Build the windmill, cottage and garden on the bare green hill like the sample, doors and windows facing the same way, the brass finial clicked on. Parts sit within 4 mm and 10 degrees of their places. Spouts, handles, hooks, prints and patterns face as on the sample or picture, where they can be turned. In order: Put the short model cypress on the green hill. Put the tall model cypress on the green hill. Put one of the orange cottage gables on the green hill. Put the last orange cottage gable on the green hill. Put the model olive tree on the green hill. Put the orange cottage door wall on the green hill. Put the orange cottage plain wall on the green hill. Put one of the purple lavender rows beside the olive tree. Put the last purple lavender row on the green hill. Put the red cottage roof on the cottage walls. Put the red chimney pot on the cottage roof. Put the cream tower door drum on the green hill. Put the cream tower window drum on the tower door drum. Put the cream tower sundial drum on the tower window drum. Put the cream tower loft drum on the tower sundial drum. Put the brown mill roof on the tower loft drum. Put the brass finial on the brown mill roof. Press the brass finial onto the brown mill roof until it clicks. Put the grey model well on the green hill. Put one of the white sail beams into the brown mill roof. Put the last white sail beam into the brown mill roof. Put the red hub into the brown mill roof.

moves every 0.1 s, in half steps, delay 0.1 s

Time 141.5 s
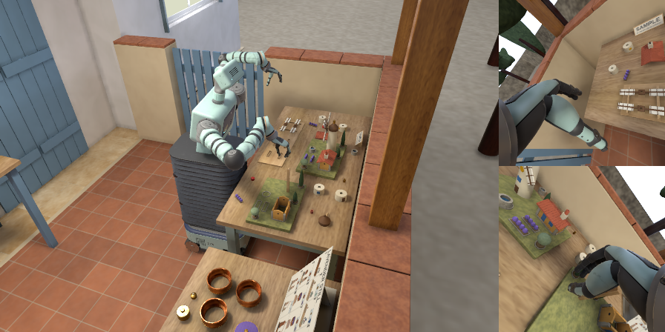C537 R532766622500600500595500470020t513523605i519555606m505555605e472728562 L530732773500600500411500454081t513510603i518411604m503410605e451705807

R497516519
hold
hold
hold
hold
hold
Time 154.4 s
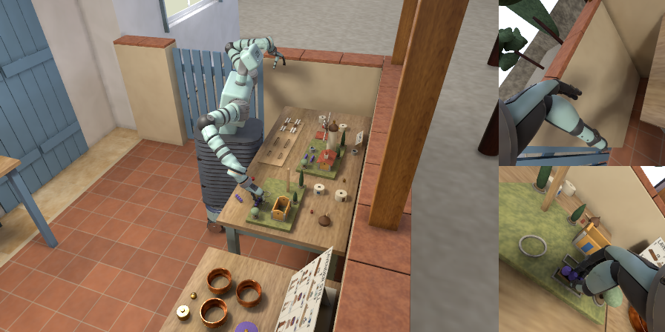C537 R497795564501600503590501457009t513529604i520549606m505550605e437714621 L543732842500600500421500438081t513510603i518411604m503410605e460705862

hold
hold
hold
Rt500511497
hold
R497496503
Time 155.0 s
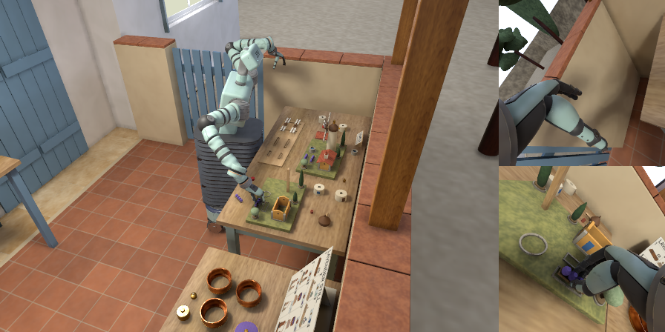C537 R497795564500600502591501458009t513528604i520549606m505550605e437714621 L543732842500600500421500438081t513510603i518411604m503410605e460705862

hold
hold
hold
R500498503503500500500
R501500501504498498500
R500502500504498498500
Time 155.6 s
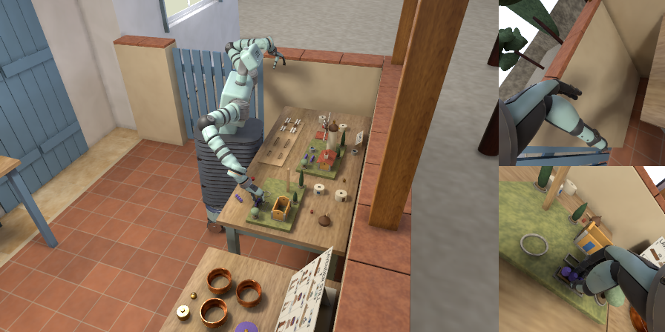C537 R497796564500600504591501458009t512528605i520549606m505550605e437714621 L543732843500600500421500438081t513510603i518411604m503410605e460705862

R499502501
R499504501
R499504501
R499502501
hold
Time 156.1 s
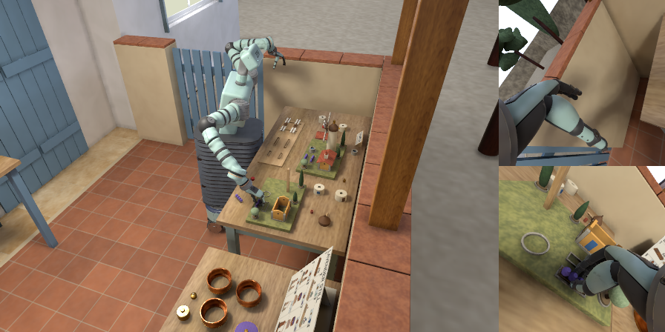C537 R497798564501600505591502458009t512528605i520549606m505550605e438716620 L543732842500600500421500438081t513510603i518411604m503410605e460705862

hold
Rt501506498i500497499m500498499
Rt501500500i500499500m500499500
Rt500499500i500501500m500501500
Rt500499500i500502500m500502500
Rt500498500i500503500m500503500
Rt500497500i500503500m500503500
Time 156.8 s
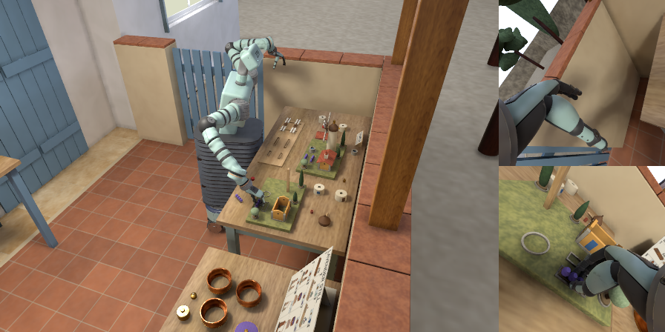C537 R497798564501600505591502458012t512526605i520550606m505551605e438716620 L543732843500600500421500438081t513510603i518411604m503410605e460705862

Rt500495500i500506500m500506500
Rt500496500m500503500
Rt500498500
hold
R497488500t500497500i500503500m500503501
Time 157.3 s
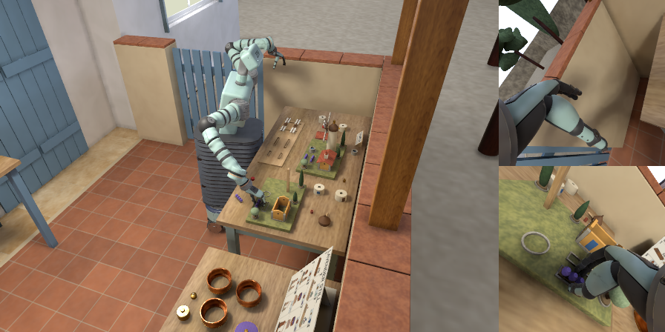C537 R497798564501600505591502458022t512522605i520556606m505556605e438716620 L543732842500600500421500438081t513510603i518411604m503410605e460705862

R497476500
R497460500m500503500
R497442500
R499426501i500501500m500501500
R499414501m500501500
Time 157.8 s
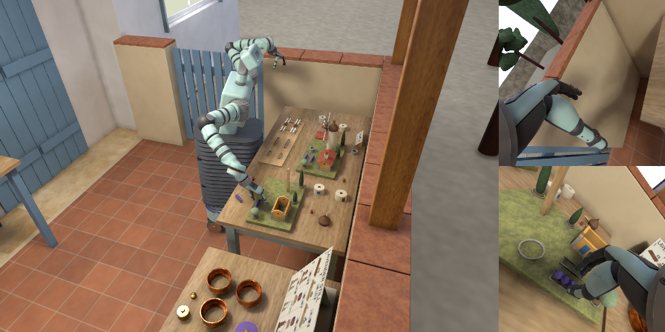C537 R497790564501600505591502458028t512519605i520559606m505559605e436713622 L543732842500600500421500438081t513510603i518411604m503410605e460705862

R499406501t501499500i500501500m500501500
R499402501
R499404501t500498500i500501500m500501500
R499410501e491486513
R499424501t500499500i500501500m500501500
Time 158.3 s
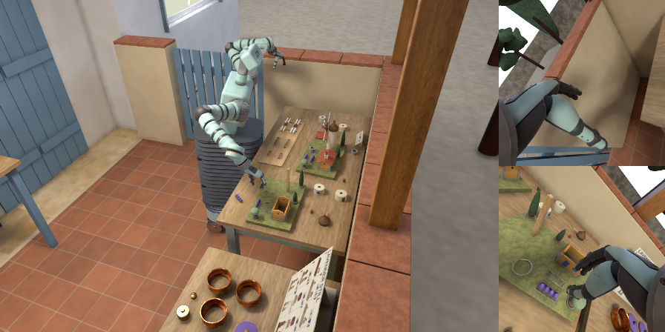C537 R497765564500600505591502458030t513518605i520560606m506561605e434704627 L543732843500600500421500438081t513510603i518411604m503410605e460705862

R497444500
R500466500e503486505
R500484500e504490504
hold
hold
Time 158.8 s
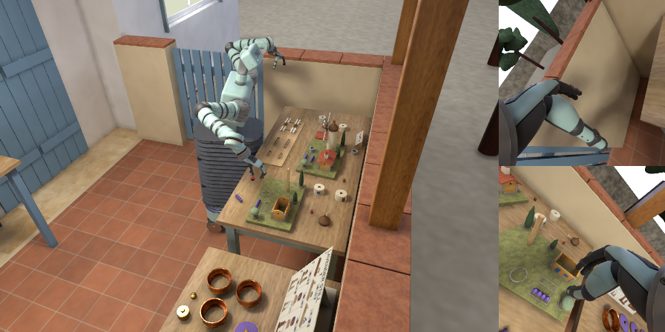C537 R497752564501600505591502458032t513517605i520561606m506562605e434701629 L543732843500600500421500438081t513510603i518411604m503410605e460705862

hold
R499496501
R503492503497498500500
R512482505496494502500
R525474508496490504500
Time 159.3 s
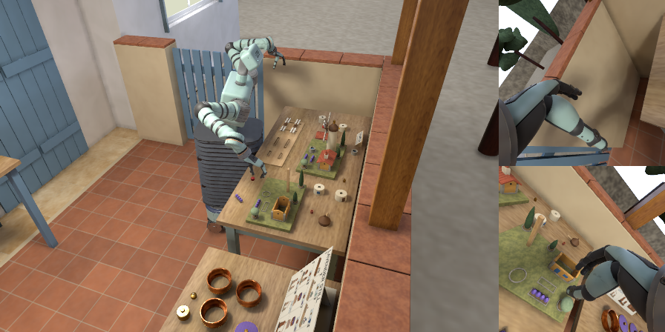C537 R498751564500600504591501460032t513517605i520561606m506562605e434701629 L543732842500600500421500438081t513510603i518411604m503410605e460705862

R538468512493488507500e527478494
R549464517491482508500e534472495
R559460523491478508500e539476492
R571462531491474510500e546478487
R580466539492470512500e552480487
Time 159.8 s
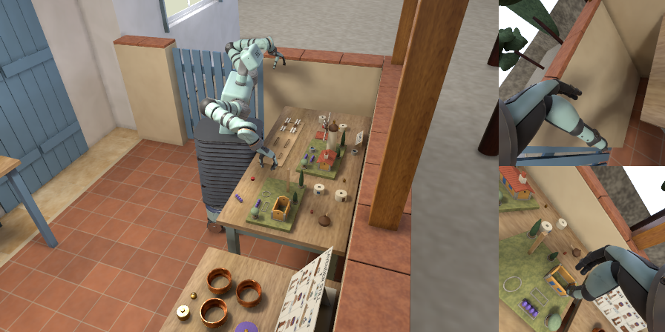C537 R512742568492600496597507475032t513517605i520561606m506562605e442695627 L543732843500600500421500438081t513510603i518411604m503410605e460705862

R587472550494468513500e556482485
R589482560494464513500e560488484
R588492567498462511500e563496484
R587504574501462511500e565506481
R583512579503460511500e562514478
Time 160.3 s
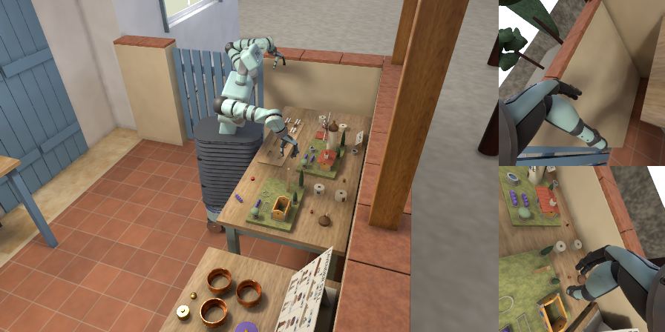C537 R536738583482597487598519508032t513517605i520561606m506562605e458691623 L543732843500600500421500438081t513510603i518411604m503410605e460705862

R571516579508460509500e560522478
R557522577510462506500e550532477
R543524573513466503500e541542475
R529520563516470501500e531546474
R516516551517472499500e521550476
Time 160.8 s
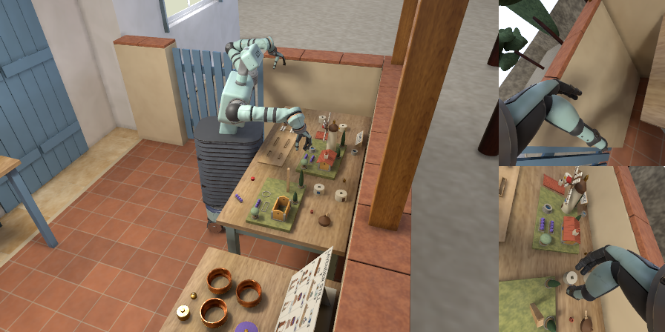C537 R554745604478597488587525543032t513517605i520561606m506562605e473698616 L543732843500600500421500438081t513510603i518411604m503410605e459705862

R504510538517478496500e508554475
R493504523517484493500e497554479
R481498507515488492500e486548482
R468492493514492491500e478542486
R462484482511496491500e470536489
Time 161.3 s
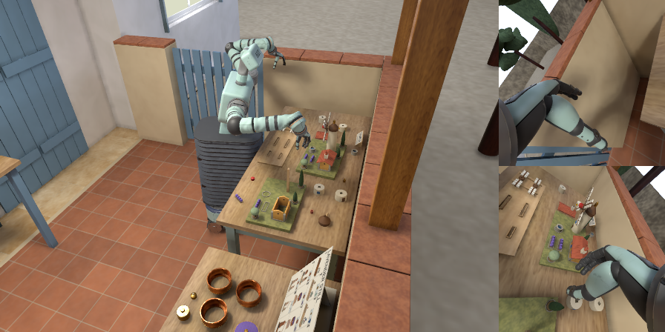C537 R553747611484599499579513560032t513517605i520561606m506562605e474712610 L543732843500600500421500438081t513510603i518411604m503410605e459705862

R456480474508500491500e467528492
R452476470505502491500e460520497
R448474465502504491500e457514500
R448472465500506492500e459508501
R450470466497506492500e463504502
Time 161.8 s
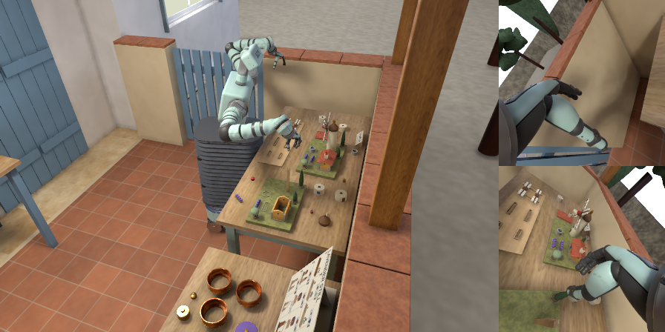C537 R540742602494600504581502559032t513517605i520561606m506562605e463721608 L543732843500600500421500438081t513510603i518411604m503410605e459705862

R453472469497506495500e466502505
R456474474496506496500e473500503
R462476480496506496500e475498504
R471480485497504497500e480496504
R480486490497504500500e490496502
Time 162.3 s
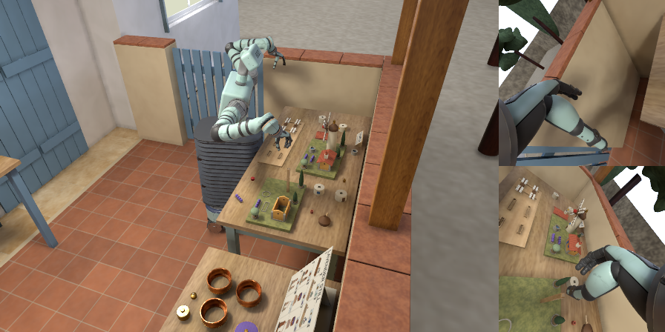C537 R529736594500600501584500554032t513517605i520561606m506562605e453722610 L543732842500600500421500438081t513510603i518411604m503410605e460705862

R490490496e492498503
R494496500499500499500
hold
R499496501500500500500
hold
R493500502
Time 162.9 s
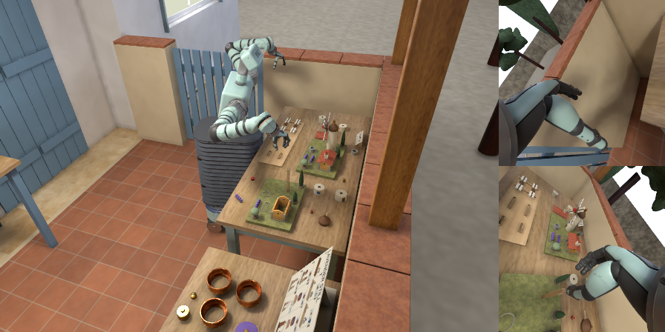C537 R527734593500600500585500553032t513517605i520561606m506562605e451721610 L543732842500600500421500438081t513510603i518411604m503410605e460705862

R477514498
R460530494
R441546488
R427558483
R421564483
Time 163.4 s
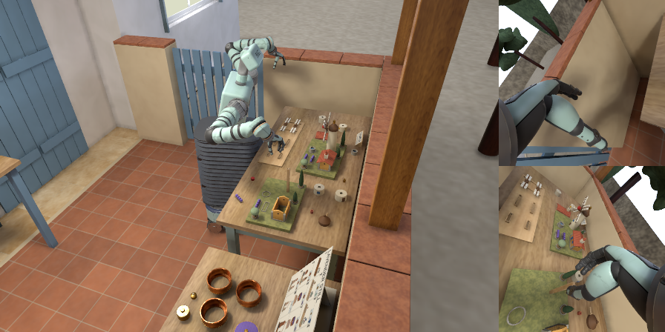C537 R519741592500600500585500553032t513517605i520561606m506562605e444727611 L543732843500600500421500438081t513510603i518411604m503410605e459705862

R420566485
R420566485
R423566485
R423566485
R423568485
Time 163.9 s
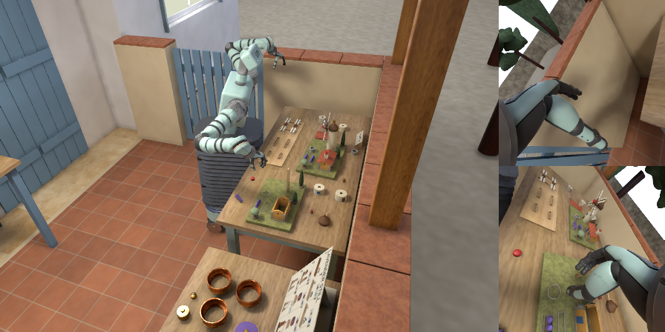C537 R497761587501600500585500553032t513517605i520561606m506562605e429741618 L543732843500600500421500438081t513510603i518411604m503410605e460705862

R425570485
R430572486
R438574488
R450572490
R470560495
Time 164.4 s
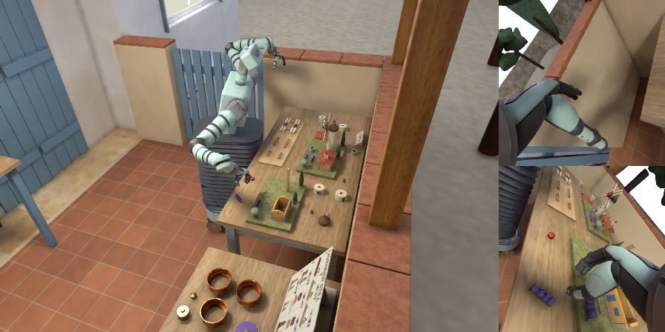C537 R477782583501600500585499553032t513517605i520561606m506562605e420753627 L543732843500600500421500438081t513510603i518411604m503410605e460705862

R486542498
R494520500
hold
hold
R499498501i500499500m500499500
